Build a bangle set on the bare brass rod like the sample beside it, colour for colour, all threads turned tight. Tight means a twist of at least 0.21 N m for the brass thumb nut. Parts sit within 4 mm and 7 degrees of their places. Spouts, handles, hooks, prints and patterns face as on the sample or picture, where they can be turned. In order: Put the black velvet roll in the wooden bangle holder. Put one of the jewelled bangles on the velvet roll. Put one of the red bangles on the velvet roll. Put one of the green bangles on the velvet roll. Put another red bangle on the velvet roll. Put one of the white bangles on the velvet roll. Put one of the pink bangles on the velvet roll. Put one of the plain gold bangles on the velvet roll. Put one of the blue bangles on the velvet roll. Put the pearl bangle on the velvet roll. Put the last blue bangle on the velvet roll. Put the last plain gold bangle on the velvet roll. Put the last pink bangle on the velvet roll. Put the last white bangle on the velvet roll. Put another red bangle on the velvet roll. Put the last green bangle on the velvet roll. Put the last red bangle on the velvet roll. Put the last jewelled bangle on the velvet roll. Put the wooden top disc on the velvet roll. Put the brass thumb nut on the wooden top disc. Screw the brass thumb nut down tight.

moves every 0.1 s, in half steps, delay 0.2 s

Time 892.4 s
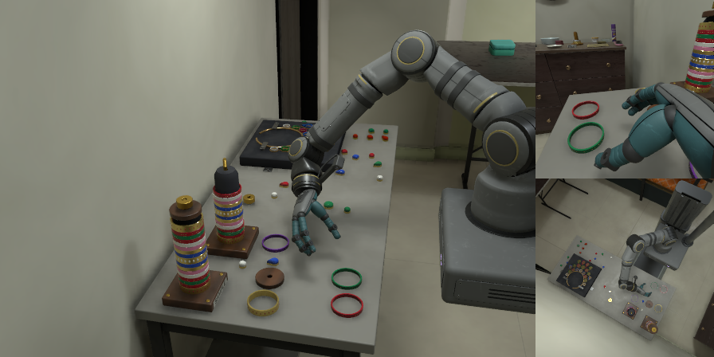C529 R526665481551567446434490425068t513499604i518580605m503580606e573583526

R512508480
R504502493500496500500
R501500498
hold
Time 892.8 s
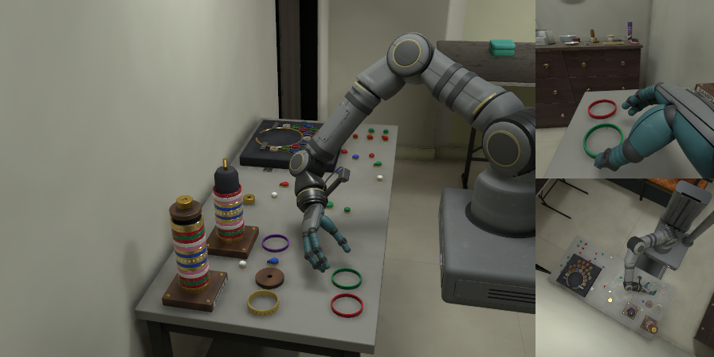C529 R529667476554567450439490421068t513499604i518580605m503580606e572583525

hold
R510508493
R521518483
R527528476
R525532478
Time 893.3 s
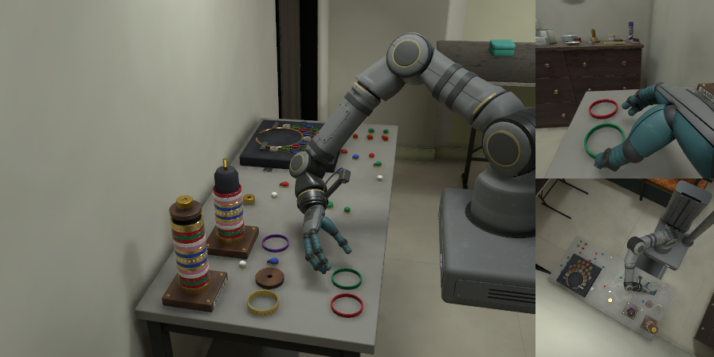C529 R531668475554567450439490421068t513499604i518580605m503580606e572584525

R519530484
R511522491t500503500i500497500m500498500
R505514497t500505500i500495500m500496500
R501508498i500495500m500496500
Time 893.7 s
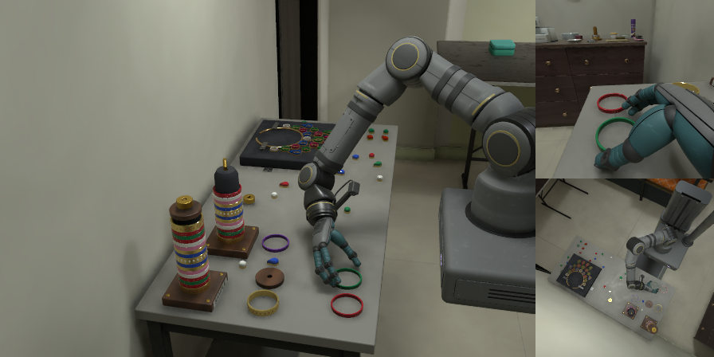C529 R535673472554567450439490421067t513499605i518579605m503579606e571586526

R500504500t499505500i500495500m500495500
Rt499505500i500495500
Rt498505500m500495500
Rt498505500
Rm500495500
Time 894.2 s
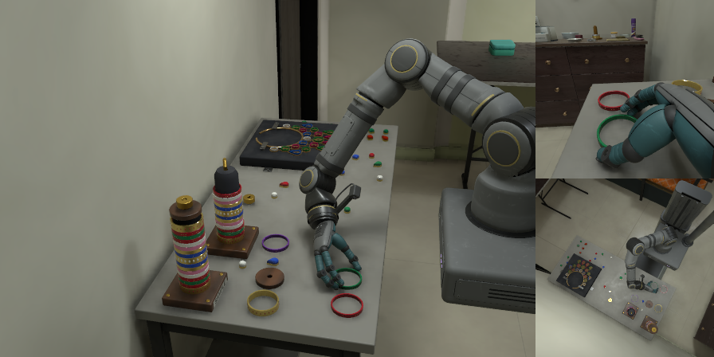C529 R535674471554567450439490421055t514505605i518571605m504576605e571587526

Rt498500500m499500500
Rt498504500i500497500m499499500
R500500500t499507500i500496500m499498500
R499498502i500496500
R499494502i500497500m500496500
R498482501500506500500t499506500i500497500m500495500
R495466505500512500500
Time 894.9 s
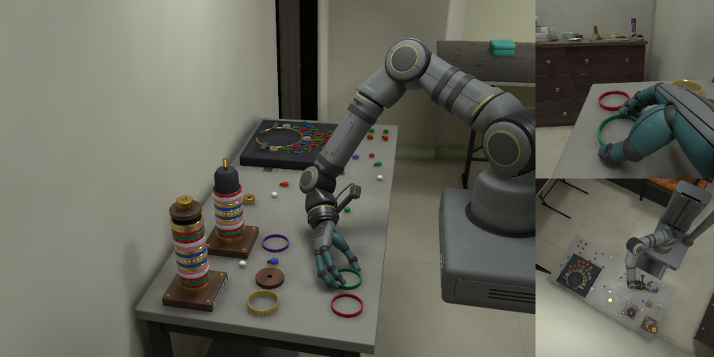C529 R535674472554567450439490421051t514508605i518567605m503576605e571586526

R485436510500520500500
R474410520500528500500
R459390528500534500500
R449388534498538499500
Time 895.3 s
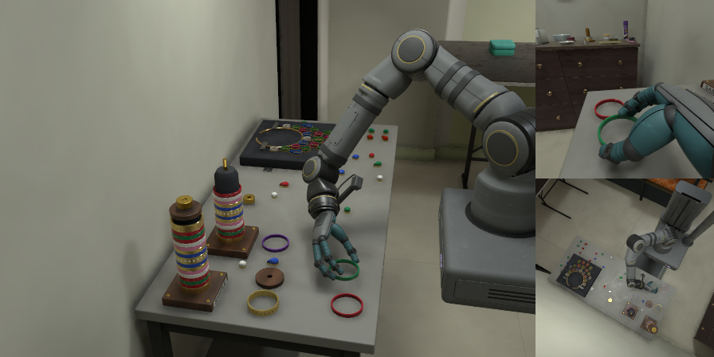C529 R532665473549567445432490428049t514508605i517565605m504576606e576579526

R437392539498538499500t500505500
R430396543498540499500
R425400546498540499500t500504500
R422406549500540500500
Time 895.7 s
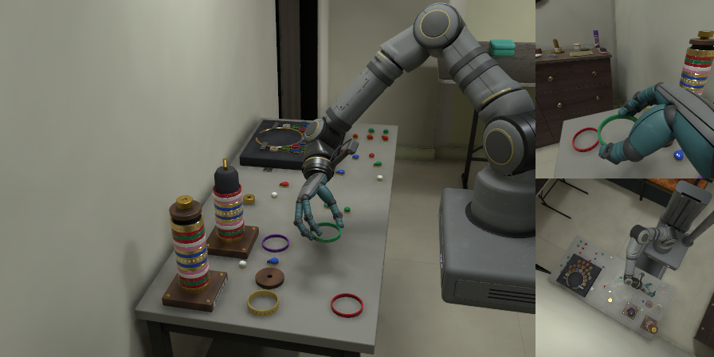C529 R522646479535567435417490445049t514508605i517565605m504576606e585567523

R418410550500538500500
R415416551500538500500t499505500
R410422554498538499500
R407430557498540501500t500506500
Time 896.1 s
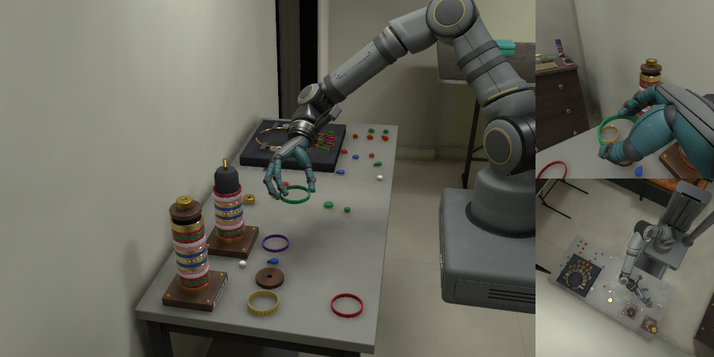C529 R507629487519567428406490466049t514508605i517565605m504576606e587562519

R400442559499540502500
R400456559500538500500m500494500
R405476557500536500500
R417496552500532500500
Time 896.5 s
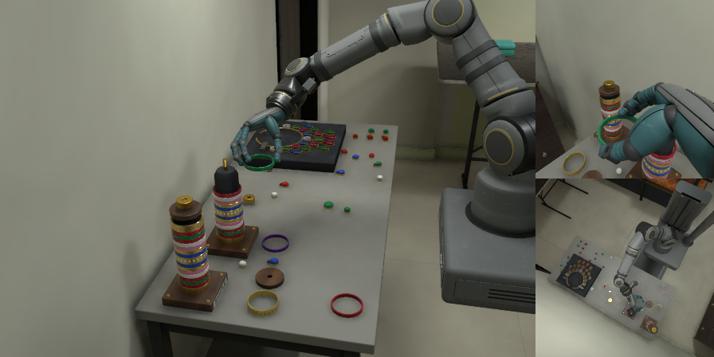C529 R489618497501567426401490489049t514508605i517565605m503576606e584562517

R437512539500524500500m500494499
R460516524500516500500
R480514511
R493506504m500496500
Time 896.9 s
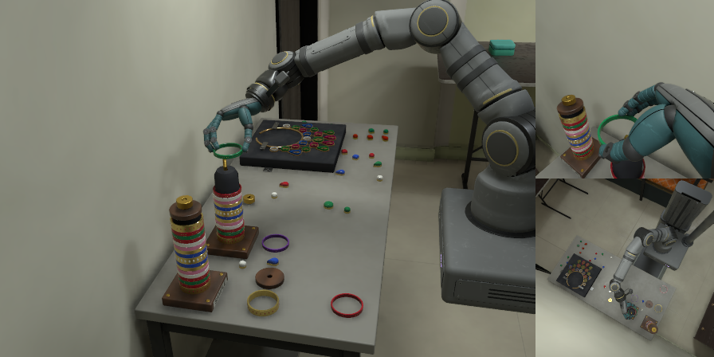C529 R477619505490567426401491505049t514508605i517565605m503575605e578567518

hold
R500500500501500502500t499505500
Rm501494500
hold
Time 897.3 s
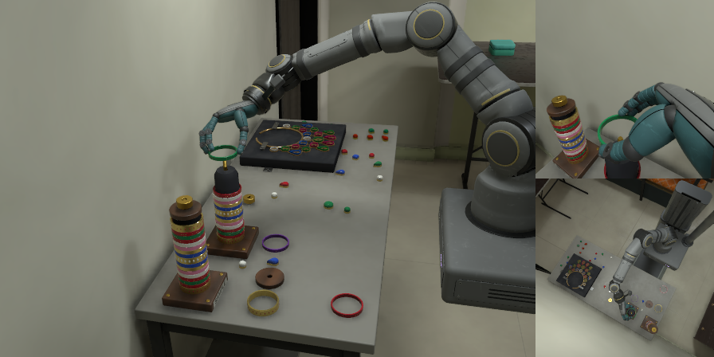C529 R476619505489567426401490506049t514508605i517565605m503576606e578567518

Rt499506499m501494499
R502502501
R502518501
R504536501t499505500m500496500
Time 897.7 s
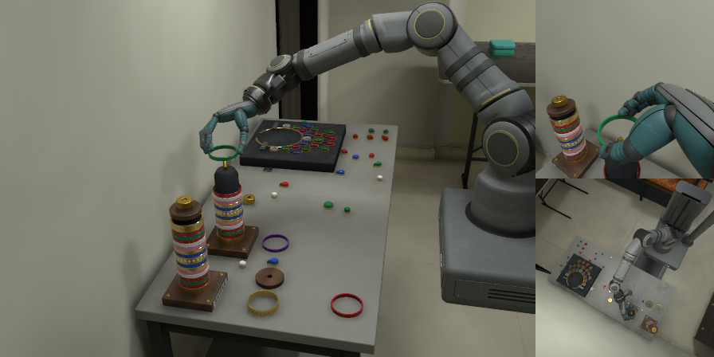C529 R476619505488567427401489506049t514508605i517565605m504575605e578567518

R504558501t499504500i500501500
R502568501t499503500
R502570501t500502500i500502500m500496500
R500562500
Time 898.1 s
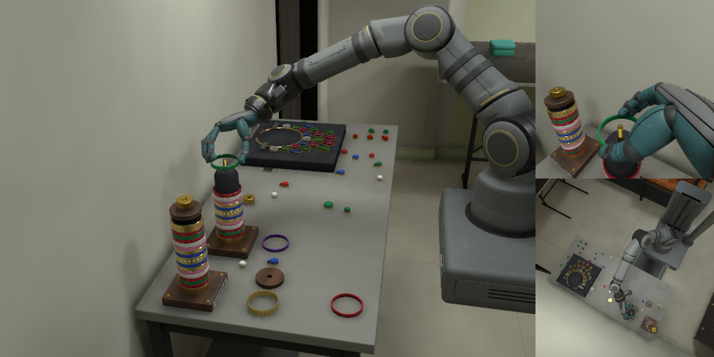C529 R476628505488567427401490506050t513508604i518565605m503576605e577571521

R500546500t500503500
R500534500501500498500t500504500i500497500
R502522501t500501500i499496500m500499500
R501512502t500499500i499497500m500501500
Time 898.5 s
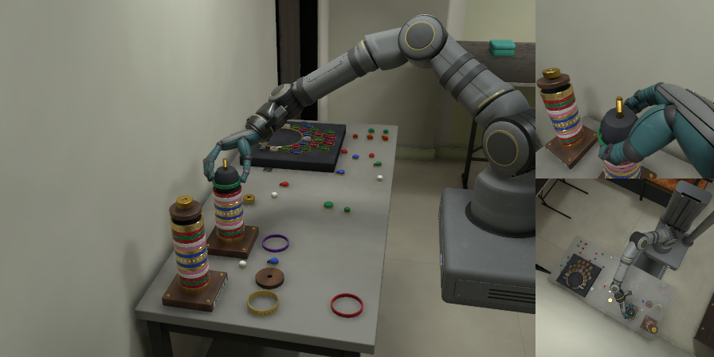C529 R476637505488567426401489506053t513507604i518570605m503575606e576575523

Ri499498500m500502500
Rt500498500i499499500m500502500
Rt500497500i499500500m500503500
Rt500494500i499505500m500506500
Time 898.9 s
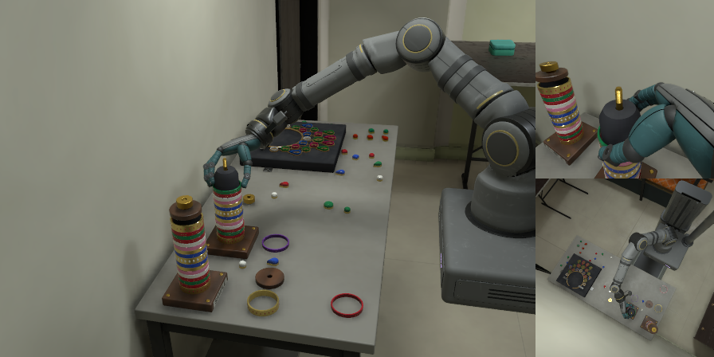C529 R476639505489567427401490506055t514506604i518571606m503577606e575576524

Rt499494500i499511500
Ri500511499m500502500
R501498502i500505500m500498500
R502498515500496500500
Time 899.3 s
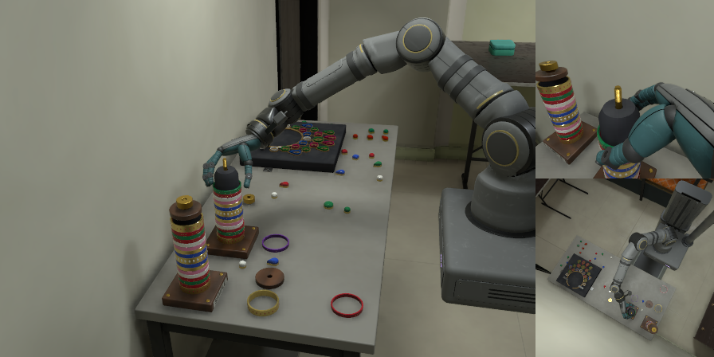C529 R476639505489567427401490506069t513500605i517580606m503583606e575576524

R505498535500488500500i500498500
R515502566500478500500
R531508590500470500500
R556520582500464500500
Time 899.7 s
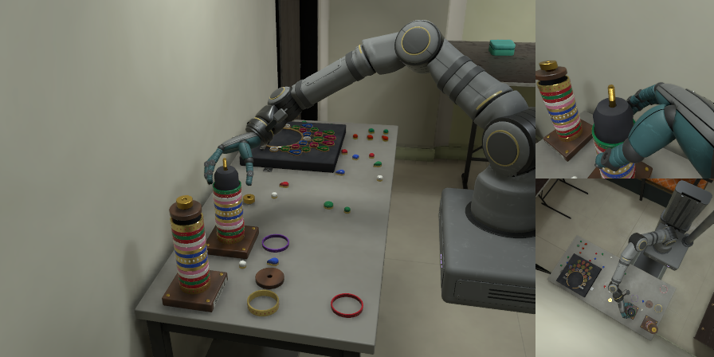C529 R477638510493567426401490500068t513499604i517580605m503580606e574579525

R577530552500464500500
R589538502500462500500
R592542459500460500500
R586542422500458500500
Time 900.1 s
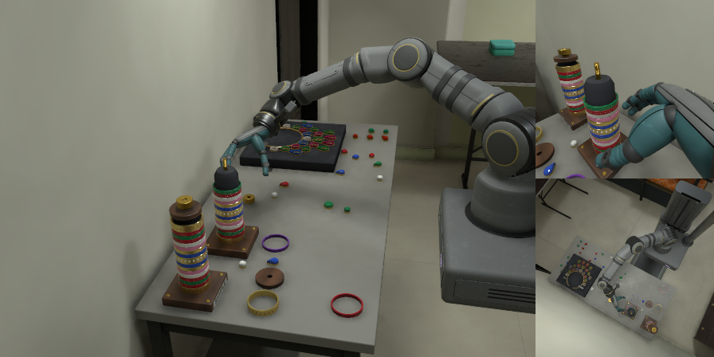C529 R489643521509567426403490479068t513499604i517580605m503580606e574587529

R577540403500458500500
R567538392500458500500
R560536388501458498500
R553536384501458498500
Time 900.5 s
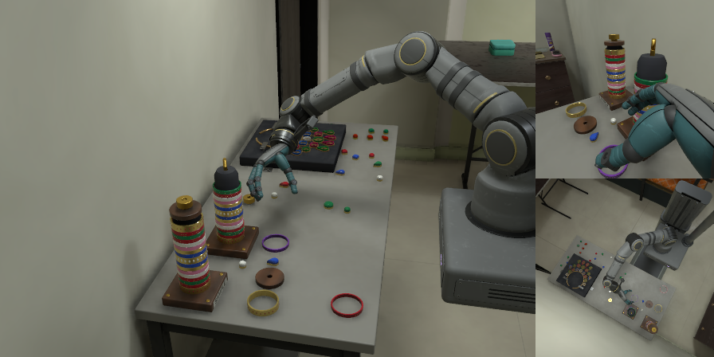C529 R504650506527567431411490456068t513499604i517580605m503580606e576583529

R550536381501458498500
R548536379500458500500
R548536379500458500500
R546536380500458500500
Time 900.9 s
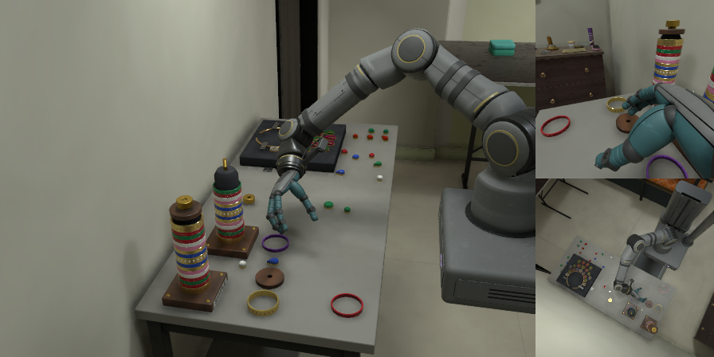C529 R514657486544567440425490434068t513499604i517580605m503580606e573582525

R543536383500460500500
R540534393500462500500
R536530406500468500500
R528522431500476500500
